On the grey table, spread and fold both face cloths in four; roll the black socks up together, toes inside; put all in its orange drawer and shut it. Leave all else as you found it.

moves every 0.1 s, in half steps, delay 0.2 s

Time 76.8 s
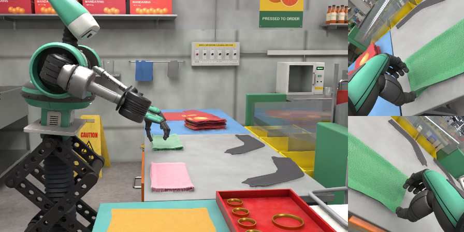C510 R483593656506600500599494515047t515516624i521578625m504578625r487579622l473580609e469546567 L477593715507600502401507491047t515485624i521422625m504422625r488422622l473420609e381511747

R521482421495442510500 L526480426501560510500
R516494409496436504500 L523492418504566504500
R514496405496434504500e471462367 L523496416504568502500
R514498405496434506500e462456378 L523498416502568502500
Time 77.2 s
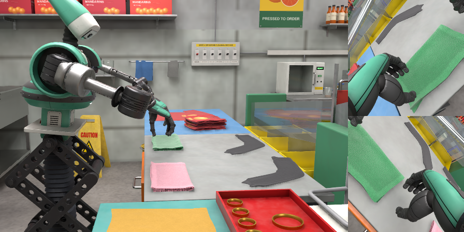C510 R487588640498600496587503550047t515516624i521578625m504578625r488579622l473580609e468540544 L483588700498600503404497529047t515485624i521422625m504422625r488421622l473420609e391516748

R516500405496434506500 L523496416502566502500
R516500405496434506500 L523496416504566502500e584536485
R516500405496434506500 L523498416504566502500
R516500405498436506500 L523498416504566504500
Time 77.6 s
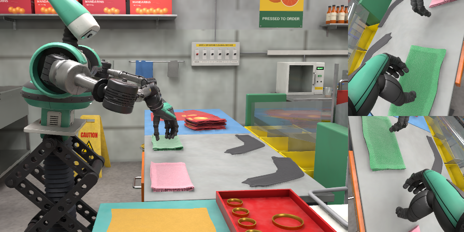C510 R490587620499600493554507584047t515516624i521578625m504578625r488579622l473580609e459532521 L488588683497600506429494571047t515485624i521422625m504422625r488421622l473420609e406525746

R516498407498436506500 L523498416502566504500
R513498417498442506500 L520496425502558502500
R510498431498450504500 L517496437502548502500
R506502446498462504500 L512498453502538502500
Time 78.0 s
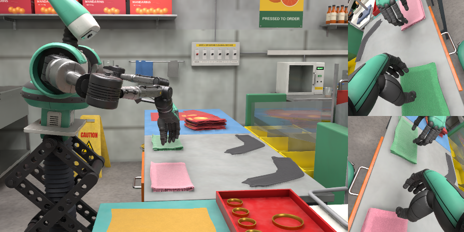C510 R494587602501600491512509599047t515516624i521578625m504578625r488579622l473580609e451528511 L493587665498600510469490594047t515485624i521422625m504422625r488421622l473420609e426532738

R505500462498472504500 L509498467500528500500
R504500480498484502500 L505500482
R500500494 L500500496500504500500
R498500500498500500500 L498500502
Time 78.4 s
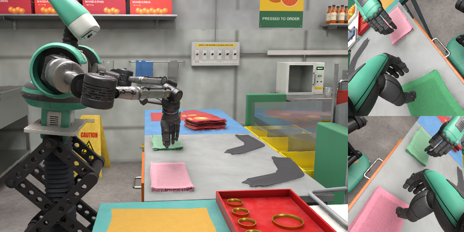C510 R495587593501599490490510599047t515516624i521578625m504578625r488579622l473580609e449528509 L495587658499599511489489599047t515485624i521422625m504422625r488421622l473420609e434534732

hold
hold
R500504500 L500504500
R500528500 L500528500
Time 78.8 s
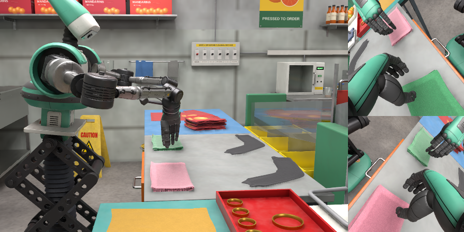C510 R495587593501599489490511599047t515516624i521578625m504578625r488579622l473580609e449528509 L495587658499599511489489599047t515485624i521422625m504422625r488421622l473420609e434534732

R500554500 L498554500
R498574502 L496572500
R498578502500502500500 L496576498
R498562500 L496562498
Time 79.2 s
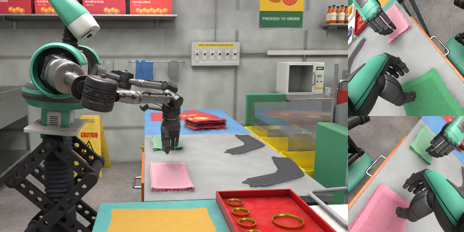C510 R495596593501599489491511599047t515516624i521578625m504578625r488579622l473580609e449531510 L494597658499599511489489599047t515485624i521422625m504422625r488421622l473420609e434538732

R500540500 L498540500
R500522500 L500520502
L500510500
R498506498 L500502500
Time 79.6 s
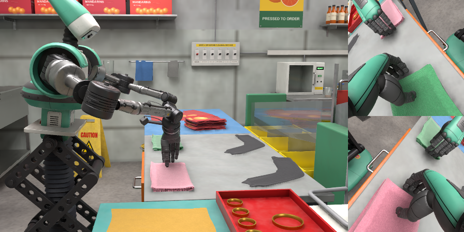C510 R495606593501599489491511599047t515516624i521577625m504578625r488579622l473580609e450535512 L494606658499599511489489599047t515485624i521422625m504422625r488421622l473420609e433541730

hold
Ri500501501m500500501
hold
Ri500502501
L500502500
R500504498 L502504500
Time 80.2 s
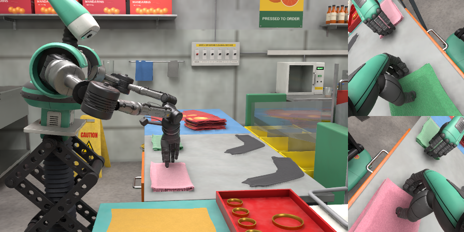C510 R495606593501599490491510599047t515515624i521576625m504578625r488579622l473580609e449535512 L494607658499599511489489599047t515484624i521422625m504422625r488421622l473420609e433542730

Rt500501500i500503500 L502504500
L500506500
Lt500499500
Li500499501
Rm501500500 Lm500499501
Ri500503501
Rt500503500i500499500m500497500r500497500l500498500 L500506502500500500500t500497500i500502500m500502500r500503500l500503500
Rt500505500i500495500m500495500r500495500l500496500 Lt500495500i500505500m500505500r500505500l500505500
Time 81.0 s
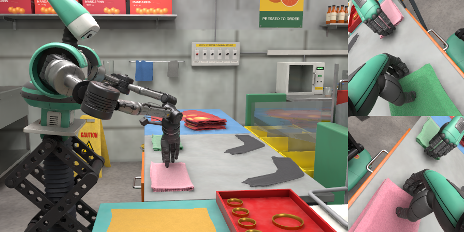C510 R495606593501599490491510599047t515516624i521577625m504578625r488579622l473580609e449535512 L494607658499599510489490599047t515484624i521423625m504422625r488421622l473420609e433542730

Rt500505500m499495500r500495500l500496500 Lr500505500
Rt500505500i500495500m500495500r500495500l500496500 Lt500495500i500505500m500505500r500505500l500505500
Rt500504500i500495500m500495500r500495500l500495500 Lt500496500i500505500m500505500r500506500l500505500
Rt500505500i500495500m500495500r500495500 Lt500495500i500505500m500505500r500506500l500505500
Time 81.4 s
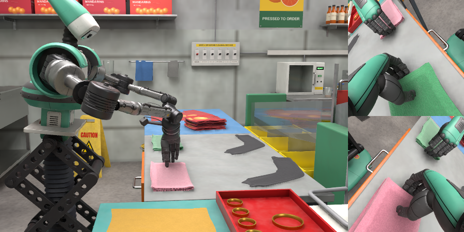C510 R495606593501599490491510599039t515519625i521574625m504573625r488574622l473577609e450535512 L494607657500600510489490599040t515481624i521426625m504427625r488426622l473424609e433542730

R498504498t500505500i500495500m500495500r500495500l500495500 Lt500495500i500505500m500505500r500506500l500505500
Rt500505500i500495500m500495500r500495500l500495500 L500506502t500495500i500505500m500505500r500506500l500505500
Rt500506500i500495500m500494500r500495500l500495500 Lt500494500i500505500m500505500r500506500l500505500
R500506498t500506500i500495500m500494500r500495500l500495500 Lt500494500i500505500m500505500r500506500l500505500
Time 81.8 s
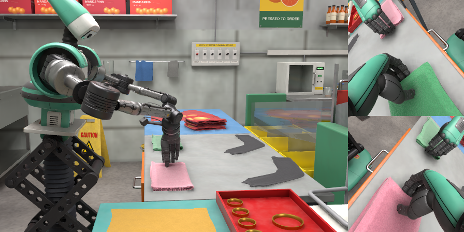C510 R495606593501599490491511599031t515523625i521570625m504568626r488568622l473571609e450535512 L494607658499600510489490599032t515479625i521431625m504432625r488433622l473430609e433542730

Rt500507500i500495500m500494500r500495500l500495500 Lt500493500i500505500m500505500r500506500l500505500
Rt500508499i500495500m500494499r500495500l500495500 Lt500492499i500505500m500506500r500506500l500505500
Rt500504499i500494500m500494499r500495500l500495500 L500506500t500496499i500506500m500506500r500506500l500505500
Ri500494500m500494500r500495500l500495500 Li500506500m500506500r500506499l500505500
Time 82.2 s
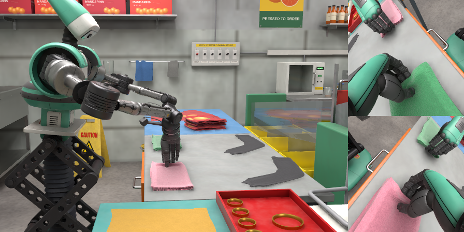C510 R495606593501599489491511599021t515526625i521563626m504560626r488561622l472564609e450535512 L494607658500599510489490599023t515476625i521437626m504439626r488441622l472437609e433542730

Ri500494500m500495500r500495500l500495500 Li500506499m500506499r500506499l500505500
Ri500494500m500494500r500495500l500495500 Li500507499m500507499r500506500l500505500
Ri500494499m500494499r500494500l500495500 Li500506499m500507499r500505500l500505500
Ri500493499m500494499r500494500l500495500 L500506500i500505500r500505500l500505500
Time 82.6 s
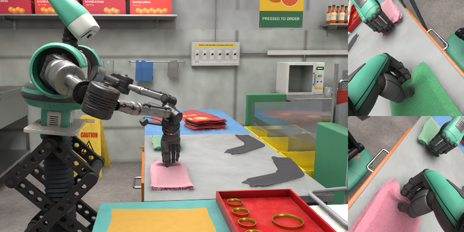C510 R495606593501599489491511599014t515527625i521557626m504554626r488555622l472558609e450535512 L494607658500599511489489599017t515476625i521443625m504445626r488448622l472444609e433542730

Ri500494499m500494499r500494500l500494500 Li500505500m500507499l500505500
Ri500494500l500494500 Li500506500m500507499l500504500
R500506498i500494499 Li500507499
Rt501511498i499496498 L500508502t501486498m501504498
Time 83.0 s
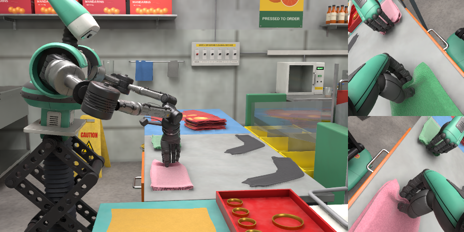C510 R495606593501599489491511599010t515526625i521552626m504550626r487548622l472551610e450535512 L494607658500599511489490599014t515477625i521447626m504449627r488453622l472450609e433542730

Rt502527492i498488495m501493496 Lt502471491i498513494m501508495
Rt504540484i498482491m501489494 Lt504458483i498517491m501511493
Rt505542480i498480490m501488493 L498506500t504458481i498518490m501512493
Rm501488493
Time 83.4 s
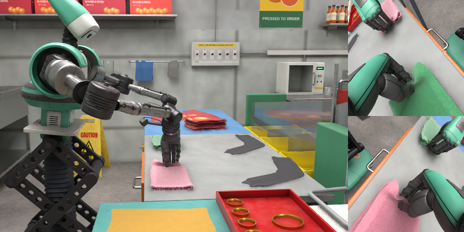C510 R495606593501599489491511599004t515530625i520549625m504549626r487548622l472549609e450535512 L494607658500599511489489599004t515471624i520453624m504452625r488453622l472451609e433542730

Rt505540480i498480490 Lt505460481i498520490m503511494
Rt505540480m500487493 Lm501512494
Rt505541480i497479489
Lt504459481i497521489
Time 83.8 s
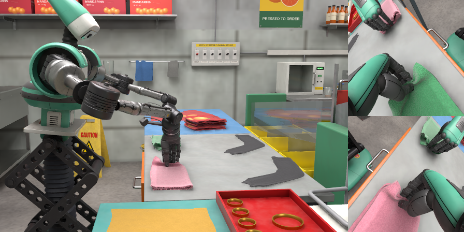C510 R495606593501599489491511599001t515532624i521548625m502548625r487547622l472549609e450535512 L494607658500599511489490599001t516469624i521452625m504452625r488453622l472451609e433542730

R498498496502500502500 L498500504
R499478484504500502500 L497478514496500502500t505459480
R500452472508500503500 L498454528492500501500i497522488
R503428460510500501500 L497428540490500499500t504459480
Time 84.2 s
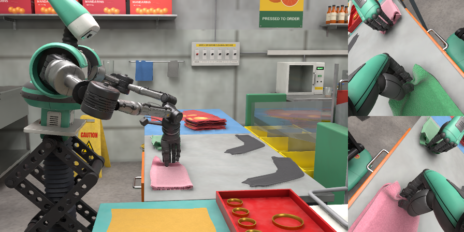C510 R495605592501600490491510599000t516532624i521548625m504548625r487547622l472549609e449535511 L494605659499600510490490599001t516468625i521451625m503452626r488453622l472451609e432541731

R504418450512500501500 L494416548490500499500
R505420440516500503500 L493418558488500501500
R506434428520498504500 L492434570482500500500
R509456414524498504500 L493454586476500500500
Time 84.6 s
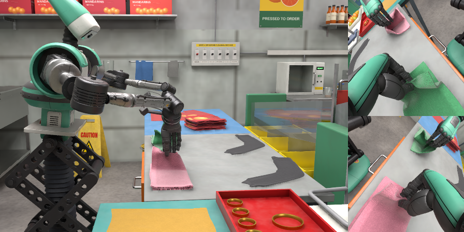C510 R496591584500600498491502600000t516533624i521548625m504548626r487547622l472549609e443530505 L493591667500600503489497599001t516467625i521451625m503452626r488453622l472451609e427537736

R508478404528500504500 L492476598470500500500e442476527
R508500400532500505500 L490498601468500497500e446480522
R508522404530500504500 L490522597470500498500
R507548414522500504500 L491548586478500498500
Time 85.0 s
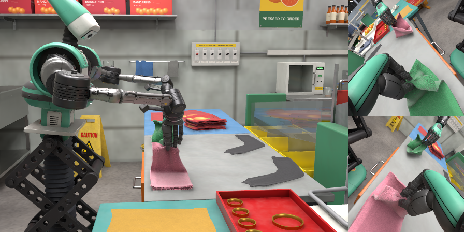C510 R497583564498598519491481598000t516533624i522549625m504548626r487547622l472549609e430526497 L491583687502598482490518598000t516466624i521450626m503452626r488453622l472451609e413530744

R506562430514500501500 L494564572486500499500
R504564446510500501500 L495566556490500499500
R503556458508500501500e515516509 L497556542492500499500
R502542470506500500500 L496542530494500500500
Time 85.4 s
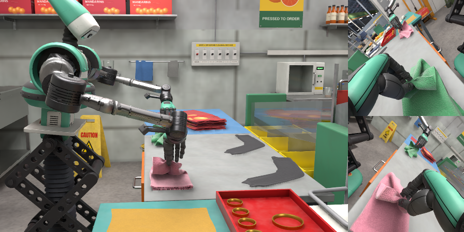C510 R498592550497595531491469595000t516534624i522549625m504548626r487547622l472549609e429528497 L490593701503595470490530595000t516466624i521450626m503451626r488453622l472451609e410532744

R502528480504500500500 L496528520496500500500
L499514508
L500504502
R500500500498500500500 L500500500
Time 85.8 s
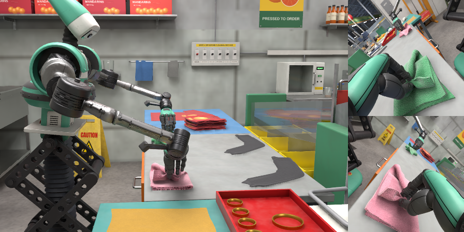C510 R499601544496594535491465593000t516534624i522550625m504548626r487547622l472549609e432531499 L489601707503594465490535593000t516466624i521450626m503451626r488453622l472451609e411536743

hold
hold
R500500498t504537482i497479490m501489494r500501500l500501500 Lt504463482i497522489m502511493r500498500l500499500
Rt502521491i499495497m500501497r499508500l498507501 L500500502t502479491i499507496m501499497r499492501l497491501
R500498498498500500500t500497499i500515501m500517500r499519502l498519501 L500498504502500500500t500503498i500487500m500481501r499482501l499479501
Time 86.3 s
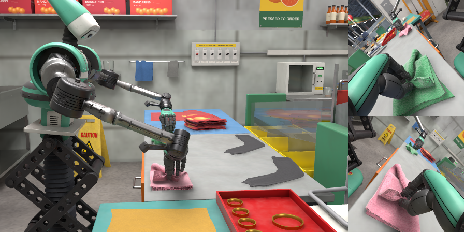C510 R499601544496594534491465593000t516534624i522550625m504548626r487547622l472549609e432531499 L489601707503594466490534593000t516466624i521450626m503451626r488453622l472451609e412536743

R500498496t499485500i500523500m501527501r500528501l500525500 L500498504504500500500t499515500i499477500m500477499r500479501l500477500
R500496494496500500500t499481501i499521500m501522500r500520500 L500496504504500500500t499519501i499478499m501479499r500479500l502486499
R501496492494500500500t499485501i499515499r501510498 L500496506506500500500t499515501r501488499l501492499
R501494486488500499500t500495500i500505499m501503499l501505499 L499494514510500501500t500505501i500495500m500496500l501495499
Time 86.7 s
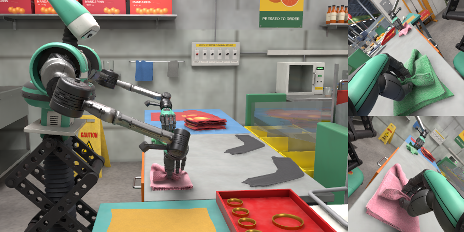C510 R499601543496594533491467594024t515528624i521566626m503568626r487570623l471569610e432531499 L489601707503595468490533594024t516472623i521434626m504432626r487434623l471430610e411536743

R502490480482500499500 L496492520514500501500r500498499
R502476480476500496500t500501500 L496480522522500502500t500499500i500501500
R501462488470500496500 L499468516528500502500
R499444514466502497500 L501446490534500503500
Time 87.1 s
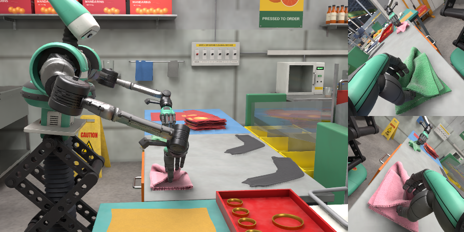C510 R499599540497597523491476597041t515519624i521575625m504575625r487575622l472577609e430528498 L488599711502597475490525596042t515482625i521425626m504425625r487425622l472424609e410533744

R496432546466506497500 L503434462534498505500
R494448576476514498500 L509444437524486504500
R490474594488524499500 L513468419514474503500
R490492601496528502500 L514488409506470502500
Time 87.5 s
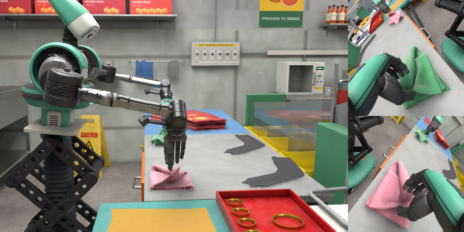C510 R499587544500600500494500600040t515519624i521575625m504575625r487575622l472577609e427523496 L489588708500600498488502599040t515481624i521426625m504425625r487425621l472423609e409528745

R490498599498526502500 L514496407504472500500e518500496
R491500590498522500500 L513498417504476500500e523502494
R492500576498520500500 L512498431502478500500
R493500558498516500500 L508498449500482500500
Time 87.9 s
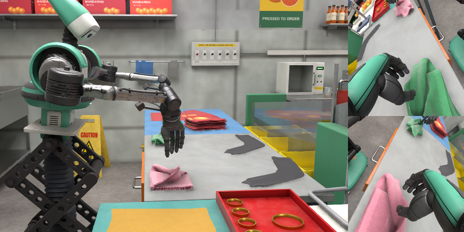C510 R497586562499600496510504599040t515519624i521575625m504575625r487575622l472577609e429524497 L492586692499600503470496595040t515481624i521426625m504425625r487425621l472423609e412528744

R497498542498512500500 L505498462500488500500
R498498522 L502500480
hold
hold
